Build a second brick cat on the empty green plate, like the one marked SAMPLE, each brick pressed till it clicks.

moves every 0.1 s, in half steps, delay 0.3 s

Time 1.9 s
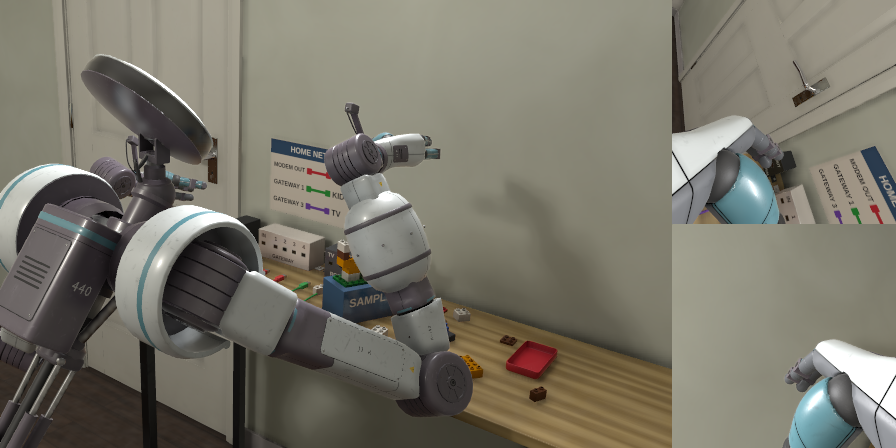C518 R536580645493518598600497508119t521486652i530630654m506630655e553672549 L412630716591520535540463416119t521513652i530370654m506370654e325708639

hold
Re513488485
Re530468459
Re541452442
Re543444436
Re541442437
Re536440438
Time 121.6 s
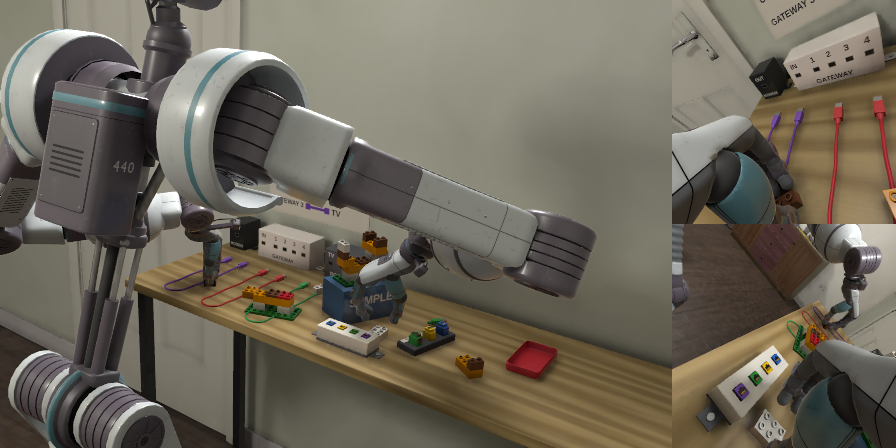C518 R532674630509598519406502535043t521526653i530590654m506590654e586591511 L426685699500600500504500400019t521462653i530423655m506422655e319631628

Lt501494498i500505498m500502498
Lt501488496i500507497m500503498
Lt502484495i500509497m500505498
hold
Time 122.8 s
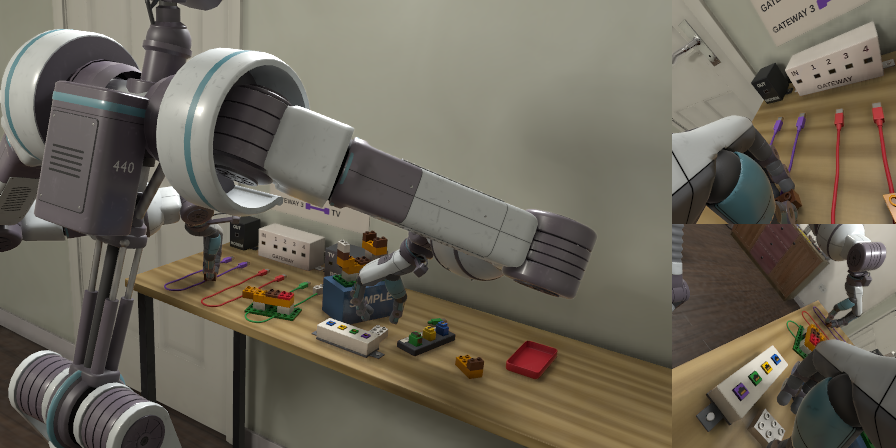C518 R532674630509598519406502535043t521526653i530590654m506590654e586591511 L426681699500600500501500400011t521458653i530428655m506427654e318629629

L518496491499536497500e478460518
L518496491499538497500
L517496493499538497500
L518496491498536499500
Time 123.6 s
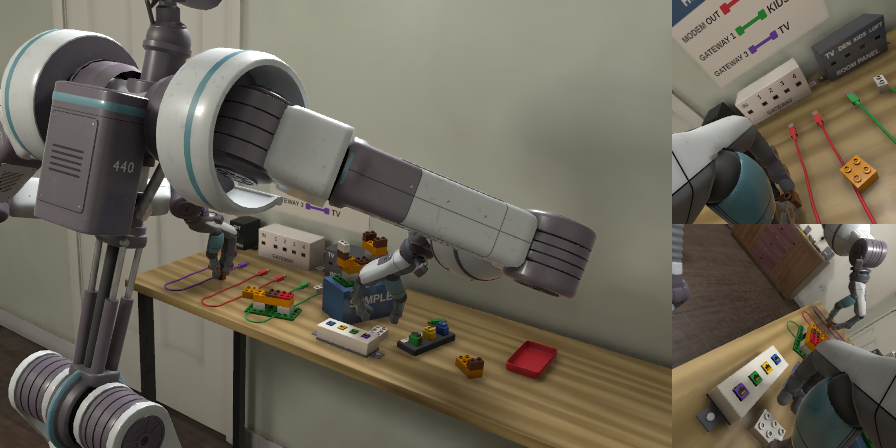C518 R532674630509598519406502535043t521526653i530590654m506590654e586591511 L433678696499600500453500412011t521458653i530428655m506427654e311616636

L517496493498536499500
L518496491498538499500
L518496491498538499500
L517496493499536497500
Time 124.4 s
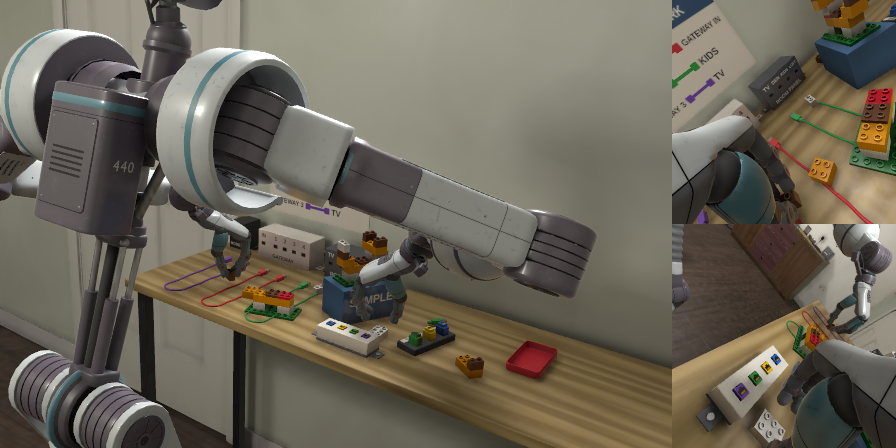C518 R532674630509598519406502535043t521526653i530590654m506590654e586591511 L441677692500600500415500448011t521458653i530428655m506427654e310606644

L518496491498536499500
L518496491498536499500
L518496491500536500500
L517496493500536500500
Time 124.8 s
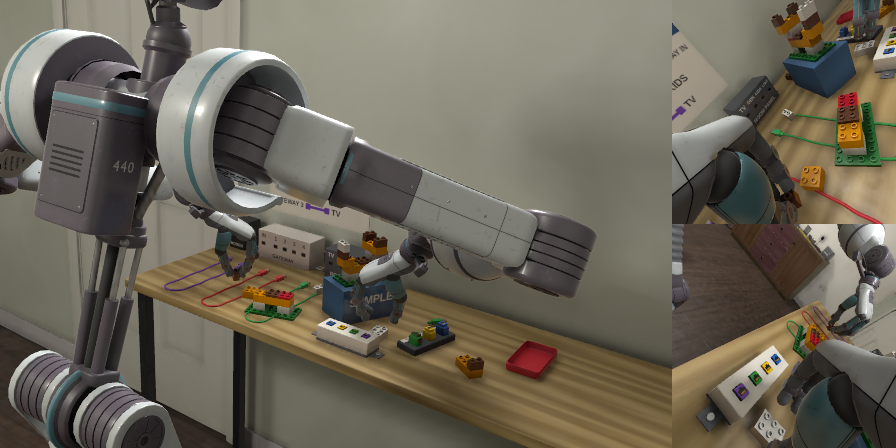C518 R532674630509598519406502535043t521526653i530590654m506590654e586591511 L444676690500600500404500472011t521458653i530428655m506427654e313603648

L518496491498536499500
L517496493498536499500
L516496495499532502500
L514498494499526502500
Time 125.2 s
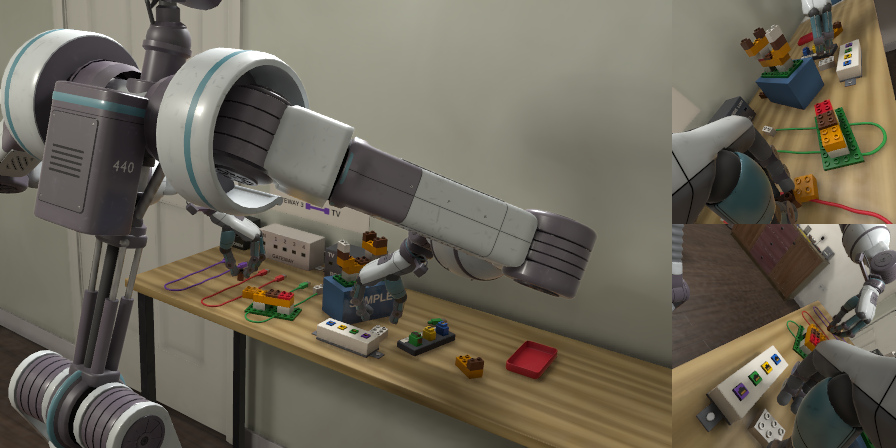C518 R532674630509598519406502535043t521526653i530590654m506590654e586591511 L448675688500600500400500498011t521458653i529428655m506427654e317604651

L511498493500522500500
L505498497500516500500
L505500497500510500500
hold
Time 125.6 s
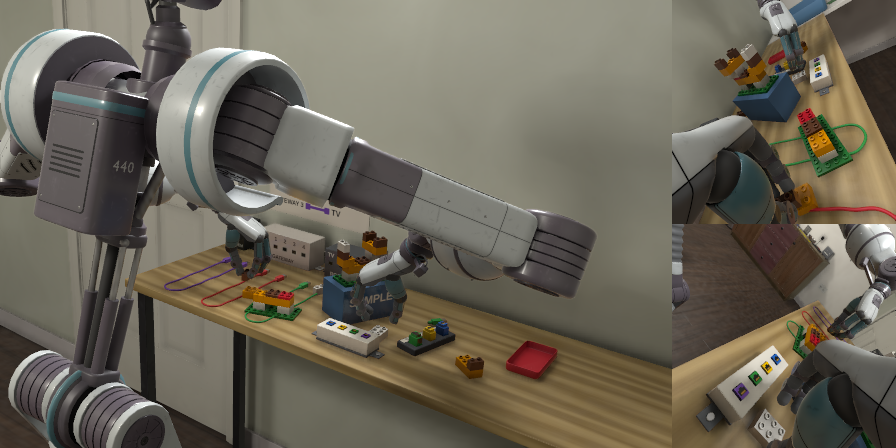C518 R532674630509598519406502535043t521526653i530590654m506590654e586591511 L451674687500600500402500521011t521458653i529428655m506427654e323606654

L502500501499502502500
hold
hold
L497508495499498497500
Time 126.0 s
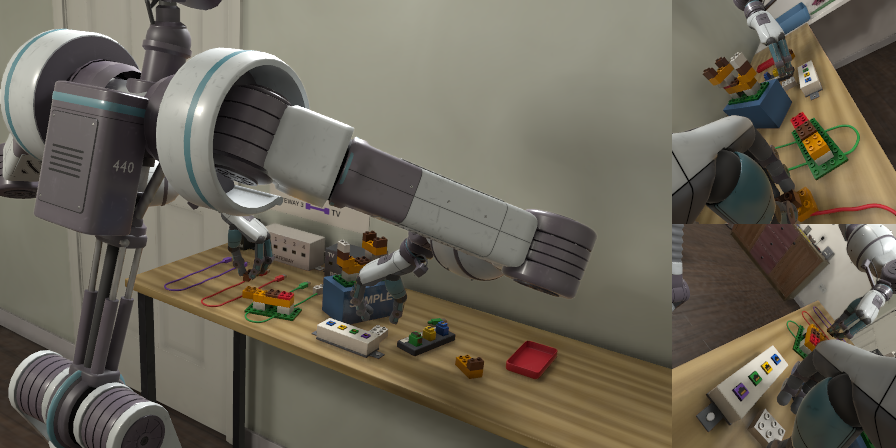C518 R532674630509598519406502535043t521526653i530590654m506590654e586591511 L453674686500600500404500529011t521458653i529428655m506427654e325608655

L497516491
L497522491499498497500
L499518491499498497500
L499514496499498497500
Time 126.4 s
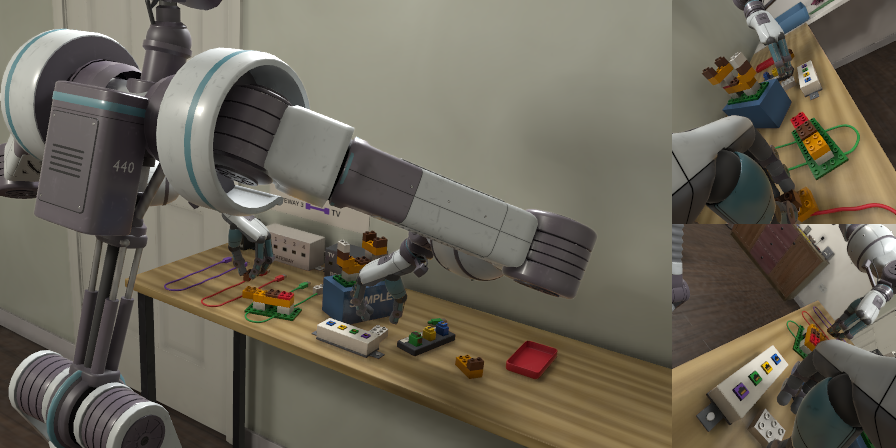C518 R532674630509598519406502535043t521526653i530590654m506590654e586591511 L453675686500600500404500529011t521458653i529428655m506427654e325608655

L501508498
L500508500
L500508500
hold
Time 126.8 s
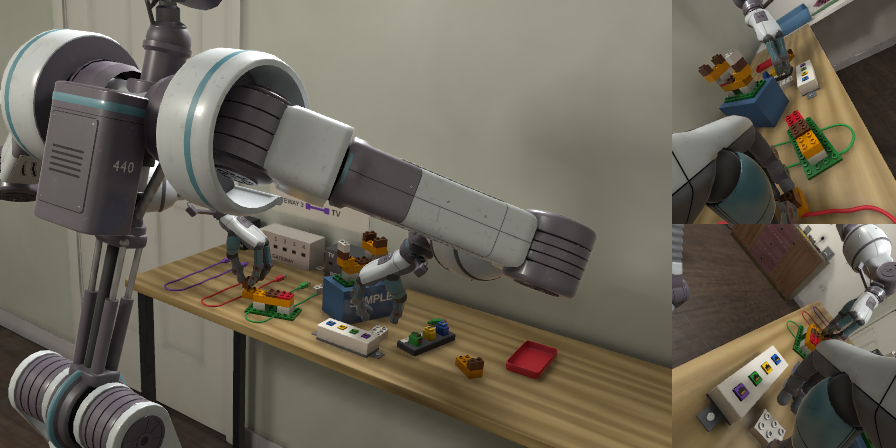C518 R532674630509598519406502535043t521526653i530590654m506590654e586591511 L452678684502600499404502528011t521458653i529428655m506427654e324609654

hold
hold
L500498500
L500496500
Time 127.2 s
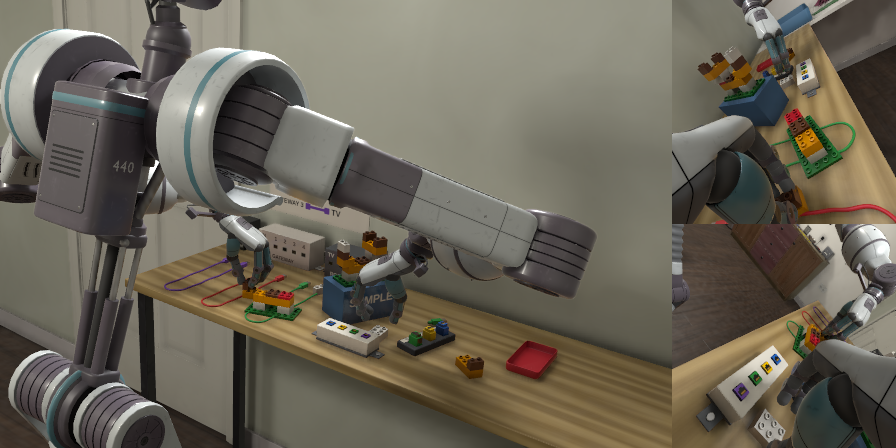C518 R532674630509598519406502535043t521526653i530590654m506590654e586591511 L452679684502600499404502528011t521458653i529428655m506427654e324609653

L499494502500498500500
hold
L499498502500498500500
L502502501
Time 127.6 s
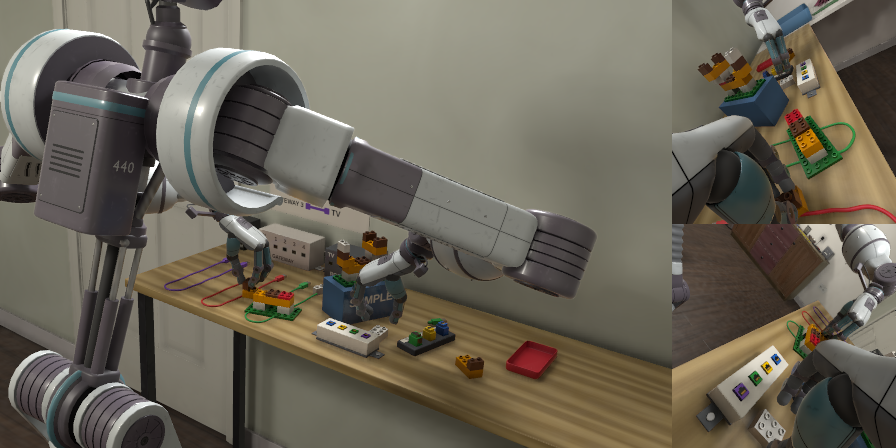C518 R532674630509598519406502535043t521526653i530590654m506590654e586591511 L452679684502600499404502528011t521458653i529428655m506427654e324609653

L502506501
L500508500
Le499494504
hold
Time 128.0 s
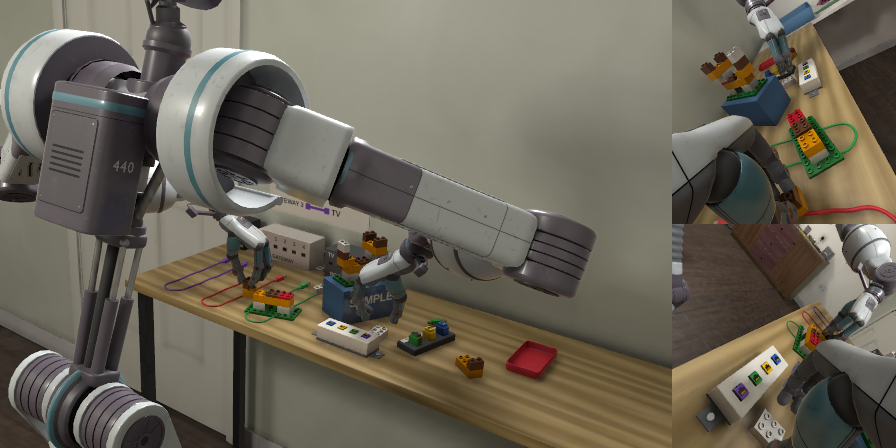C518 R532674630509598519406502535043t521526653i530590654m506590654e586591511 L452679685502600499404502526011t521458653i529428655m506427654e324609653

hold
hold
L500498500
L500496500
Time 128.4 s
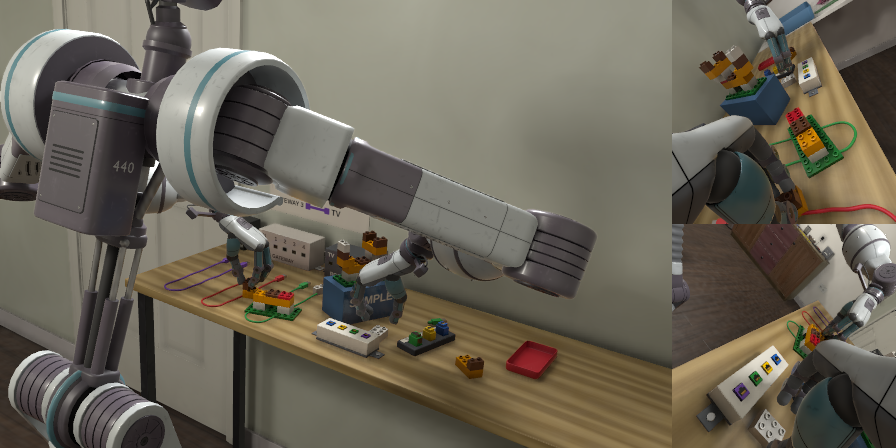C518 R532674630509598519406502535043t521526653i530590654m506590654e586591511 L452680685502600499404502526010t521458653i529428655m506427654e324609654

L500494500
L502494501
L502498501500502500500
L503502499
L500506500
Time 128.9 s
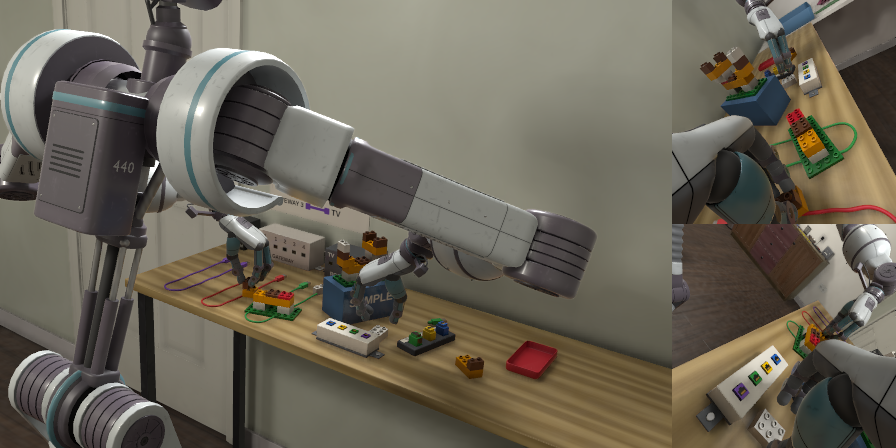C518 R532674630509598519406502535043t521526653i530590654m506590654e586591511 L452679685502600499404502526011t521458653i529428655m506427654e324608654

L500508500
hold
hold
hold
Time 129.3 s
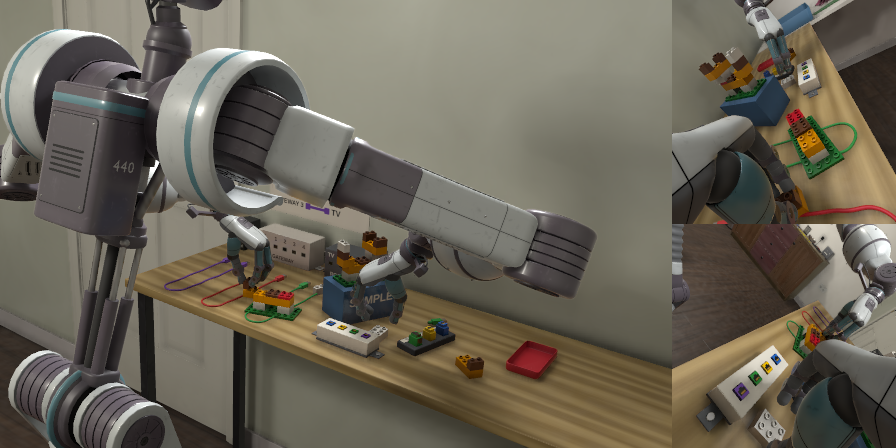C518 R532674630509598519406502535043t521526653i530590654m506590654e586591511 L452679685502600499404502527011t521458653i529428655m506427654e325609654

L500498500
L500496500
L499494502500498500500
L499494502
L500498500500498500500
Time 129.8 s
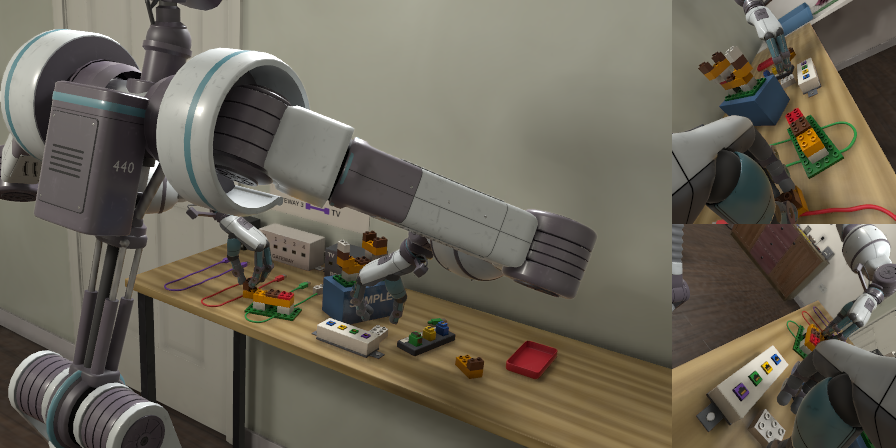C518 R532674630509598519406502535043t521526653i530590654m506590654e586591511 L453679685502600499404502527011t521458653i529428655m506427654e325609654

L500502500
L500506500
L500506500
L500506500
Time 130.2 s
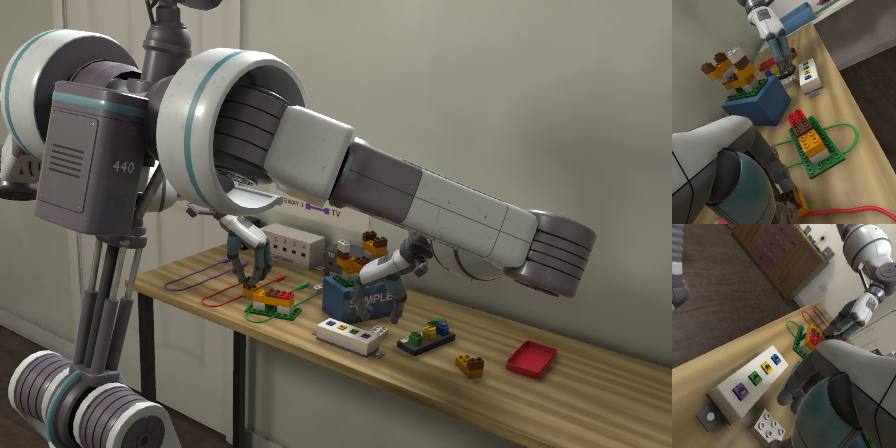C518 R532674630509598519406502535043t521526653i530590654m506590654e586591511 L452678685502600499403502526011t521458653i529428655m506427654e324608654

hold
hold
L500498500
L500496500
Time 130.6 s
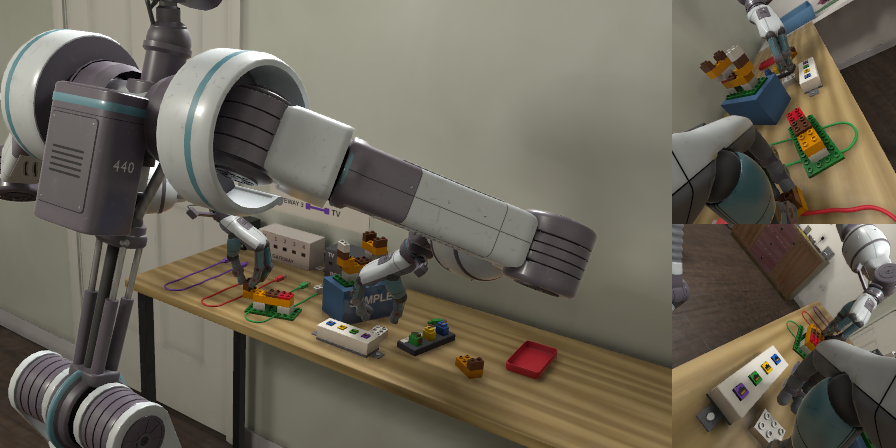C518 R532674630509598519406502535043t521526653i530590654m506590654e586591511 L452680685502600499403502526010t521458653i529428655m506427654e324609654

L500494500
L499494502500498500500
L499498502
L502502501t500487496i500511496m500504499
L502506501
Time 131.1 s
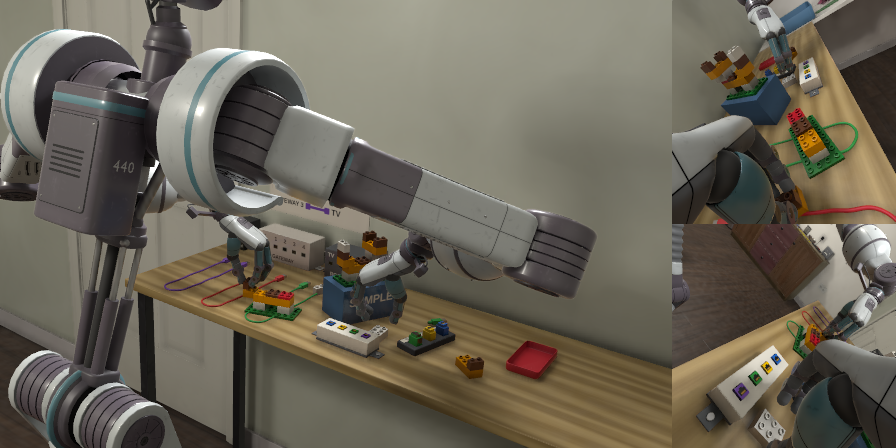C518 R532674630509598519406502535043t521526653i530590654m506590654e586591511 L452679685502600499403502526011t521458653i529428655m506427654e324609654

L500506500
hold
L500502500
hold
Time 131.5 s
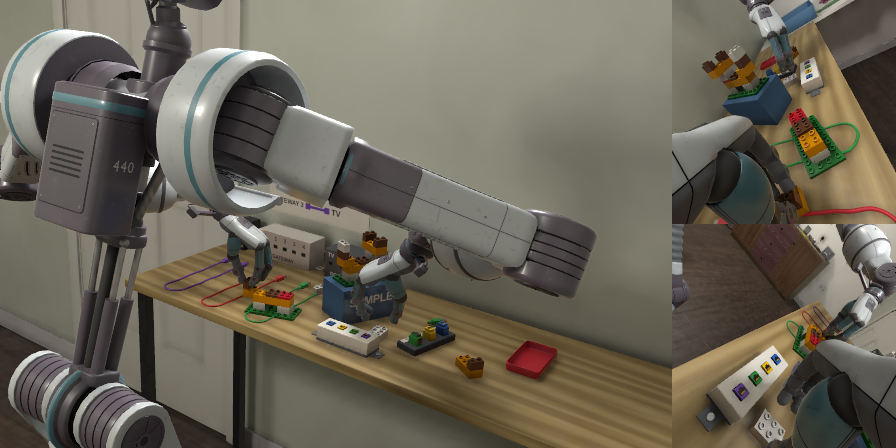C518 R532674630509598519406502535043t521526653i530590654m506590654e586591511 L453679685502600499403502525011t520459653i530428655m506426655e324609654

hold
hold
L500506500t502485496m501505498
L500510500t502484496i499511496
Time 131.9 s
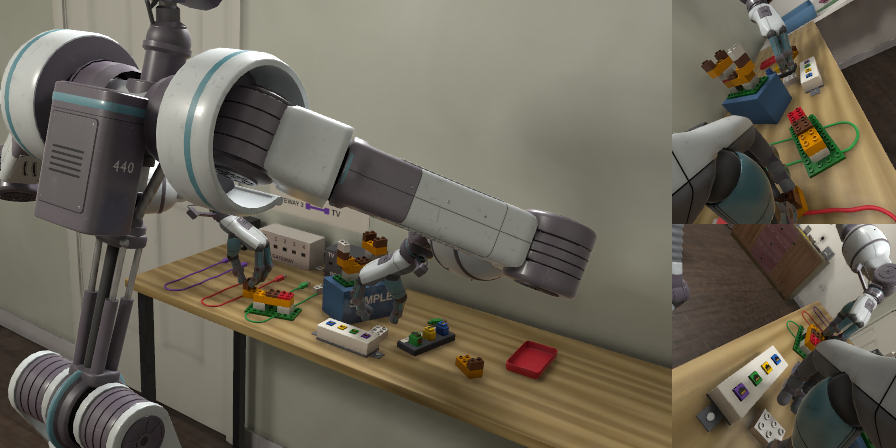C518 R532674630509598519406502535043t521526653i530590654m506590654e586591511 L452679685502600499403502525011t520459653i530429655m505426655e324609654

L500512500497500501500
L499514502496500501500
L501512503494500500500
L501514503493500502500
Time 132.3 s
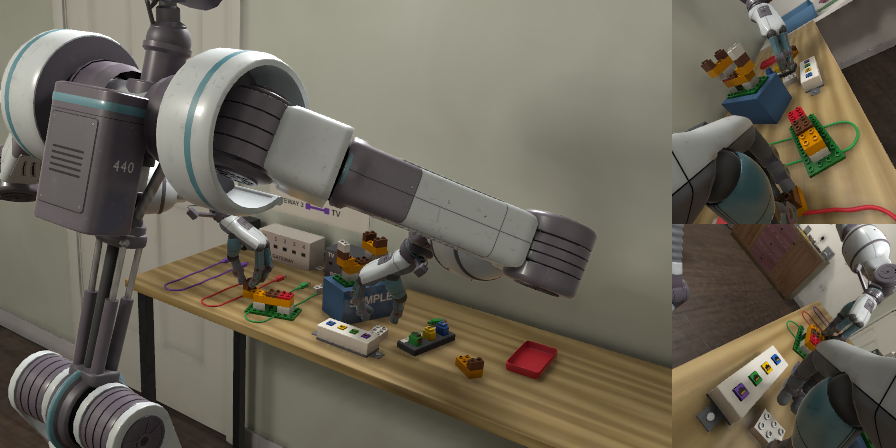C518 R532674630509598519406502535043t521526653i530590654m506590654e586591511 L453680685502600499403502525010t520459653i530429655m506426655e324609654

hold
hold
hold
L500508500t502488497i500508497m500503499
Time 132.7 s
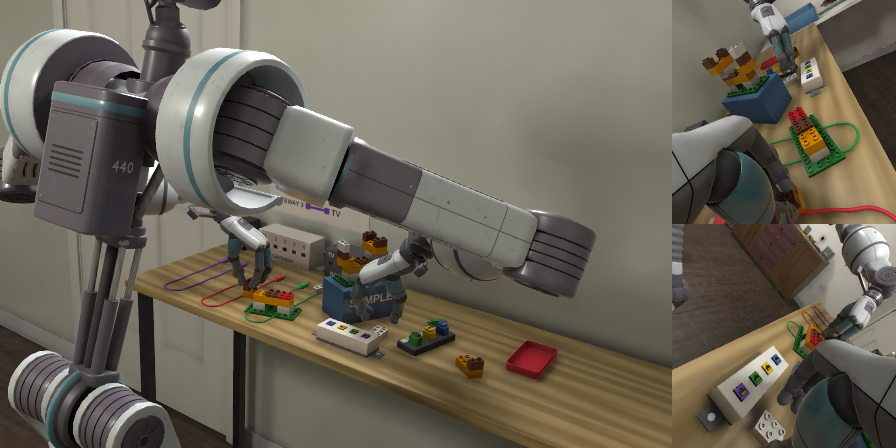C518 R532674630509598519406502535043t521526653i530590654m506590654e586591511 L453680685501600495403503525010t520459653i529429655m506427655e326610654

L500502500500500500500t501496499i500503499m500501500
L500502500t500501500i500499500m500499500
hold
Lt500501500
L500498500i500499500m500499500
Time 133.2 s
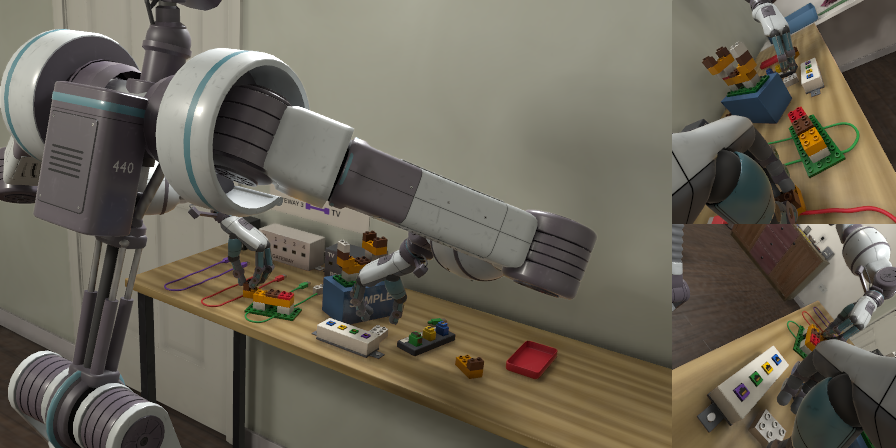C518 R532674630509598519406502535043t521526653i530590654m506590654e586591511 L453680685501600495403502525011t520459653i529428655m506426655e326610654

L500484500t500503500i500497500m500497500
L502470501501500498500t500501500i500498500m500498500
L512464502506506495500t500504500i500495500m500496500
L523470501513512493500t501506500i500492500m500494500
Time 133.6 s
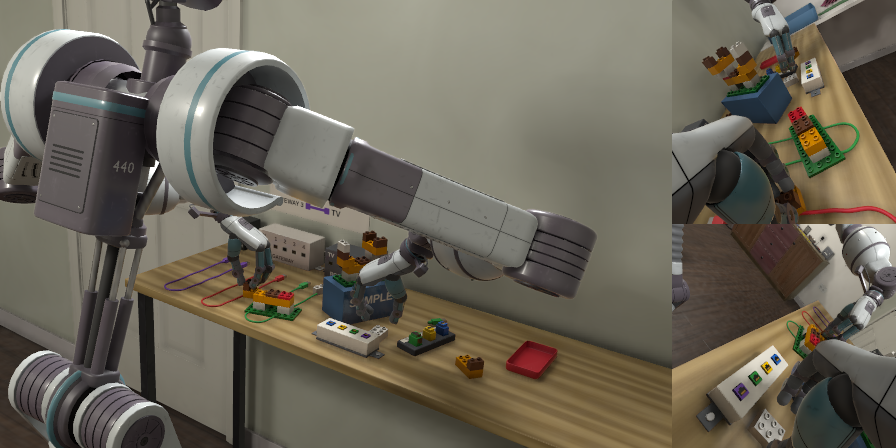C518 R532674630509598519406502535043t521526653i530590654m506590654e586591511 L453680685501600495403502525015t520461653i529426655m506425655e326610654

L535478502518516489500t501505500m500494500
L542486505521520486500
L549490505523524486500
L553492506524526489500
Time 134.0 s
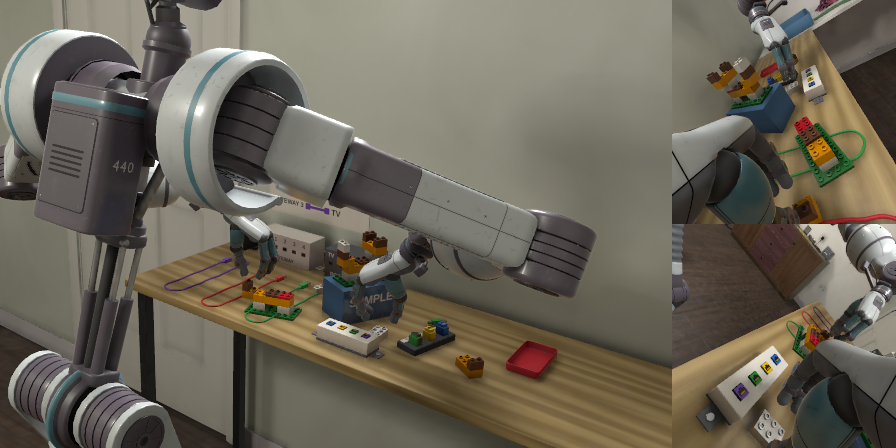C518 R532674630509598519406502535043t521526653i530590654m506590654e586591511 L456673686504600501405504530026t520466653i529419655m506419655e326608655

L556496507522526490500
L558500508521526492500
L562502511520528496500
L566506510520530498500
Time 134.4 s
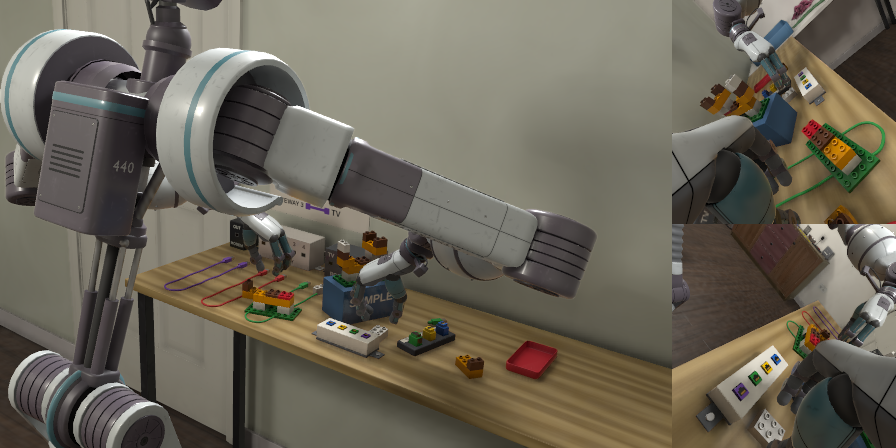C518 R532674630509598519406502535043t521526653i530590654m506590654e586591511 L467671688515598515412506547030t521467653i529417655m506417655e331612656

L565508512515530500500
L562512511511528504500
L553512510509524505500
L544512507507518504500
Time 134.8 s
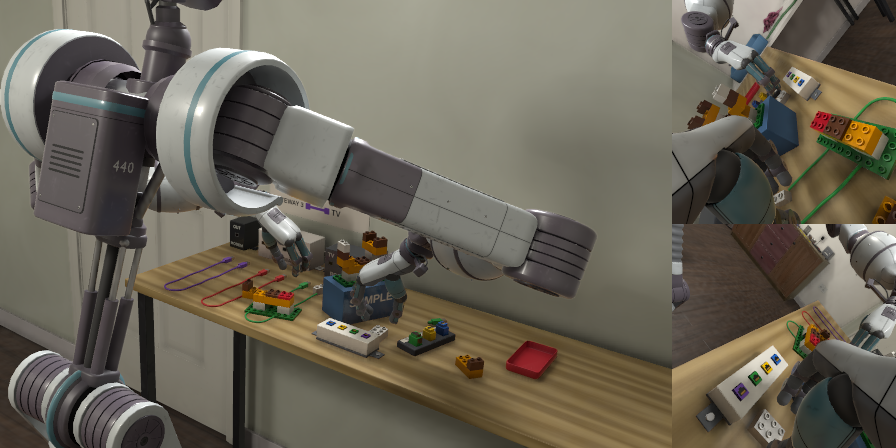C518 R532674630509598519406502535043t521526653i530590654m506590654e586591511 L480672690522594525424501565030t521467653i529417655m506417655e343616660

L532510504505514504500
L522506503504510501500
hold
L502500501
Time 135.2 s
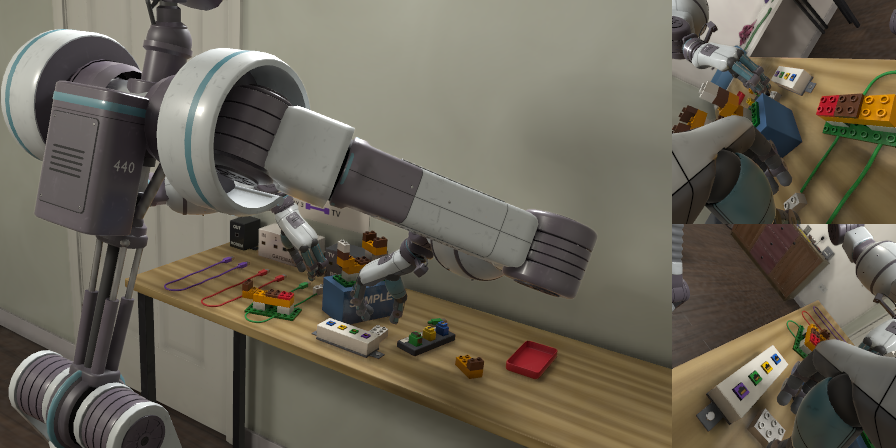C518 R533674630509598519406502535043t521526653i530590654m506590654e586591511 L491674692524594526435495576030t521468653i529417655m506417655e358619663

hold
hold
L504504501494500505500
L508506502491500510500
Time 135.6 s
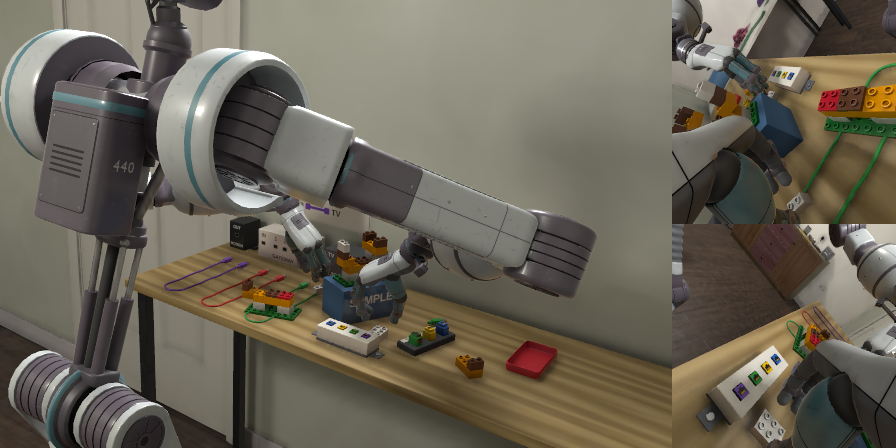C518 R532674630509598519406502535043t521526653i530590654m506590654e586591511 L493675693524593527438494578030t521468653i529417655m506417655e361619664

L515508507485498514500
L517512507479498519500
L519512508476500522500e570490518
L519512508477500520500e571488516
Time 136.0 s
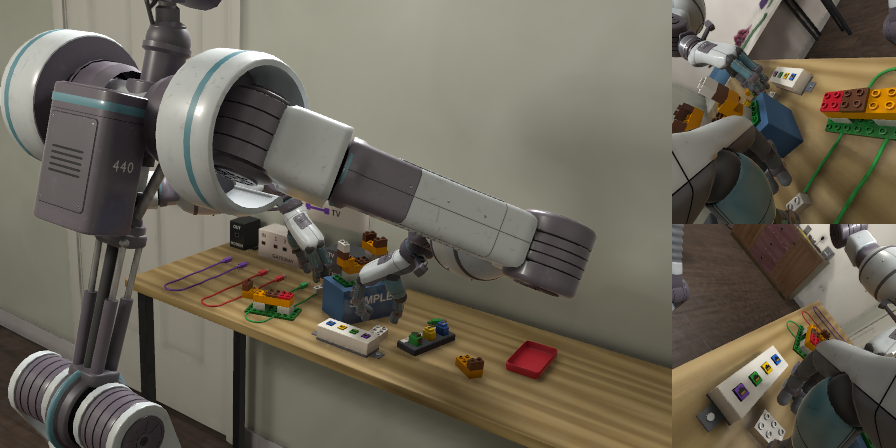C518 R532674630509598519406502535043t521526653i530590654m506590654e586591510 L494675693520595522438495578030t521468653i529417655m506417655e364619665

L517510507480498517500
L513510504485498514500
L508516500490500512500
L504522501494500506500t500498500i501502500m500502500
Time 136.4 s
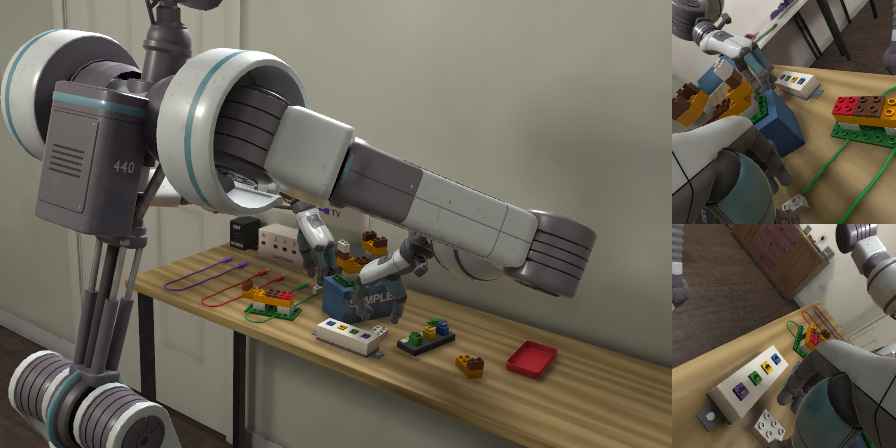C518 R532674630509598519406502535043t521526653i530590654m506590654e586591511 L497678694507600506438499578030t521468653i529417655m506417655e377618668

L502526501t501495499i500503499m500502499
L498524499t500497500i500502500m500502500
L498514499t500496500i500504500m500504500
L500506500t500497500i500504500m500504500
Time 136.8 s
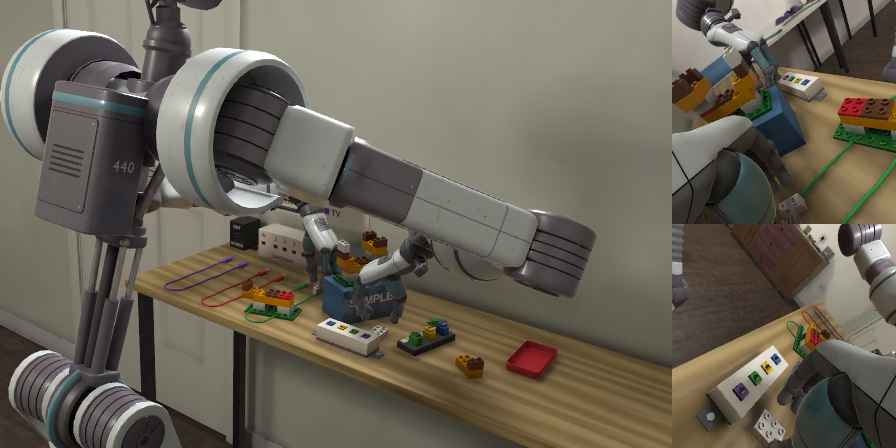C518 R532674630509598519406502535043t521526653i530590654m506590654e586591511 L498682694500600499438501578028t521467653i530418655m506418655e386618668

Lt500496500i500505500m500505500
Lt500496500i500505500m500505500
Lt500496500i500505500m500505500
Lt500496500i500505500m500505500
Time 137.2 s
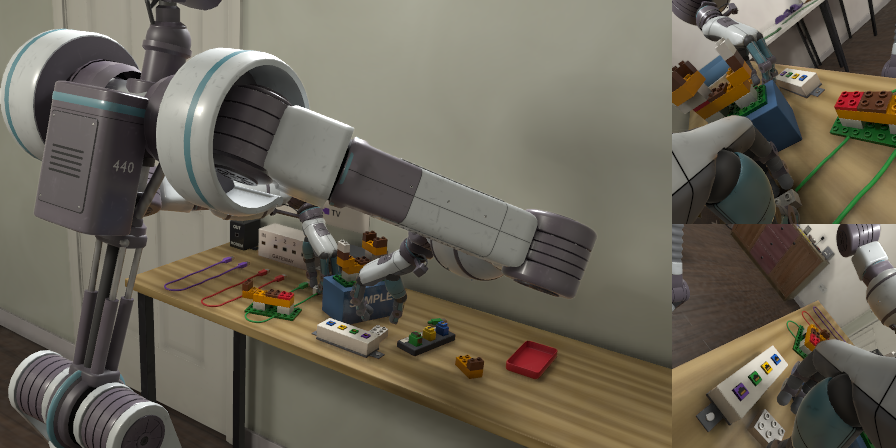C518 R532674630509598519406502535043t521526653i530590654m506590654e586591511 L498685694500600499438500578019t521462653i530422654m506422654e387619667

Lt500499500i500501500m499500500
Lt500494498i500503498m500501499
Lt501488496i500507497m500503498
Lt501486496i500509497m500504498
